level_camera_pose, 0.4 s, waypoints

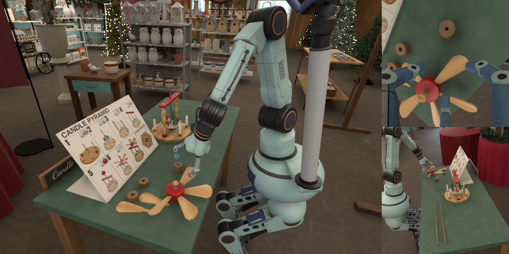R 2 510 655, -29 94 16, 92 33 -24, 76, tips 0 -46 146, 40 23 147, -40 23 146. Base. Camera 624, 1 47 88, 100 -2 0
R500628414471594516592533476076t500500500i500500500m500500500 B500500500

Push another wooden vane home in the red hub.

R492624409475597497577518439076m501500500
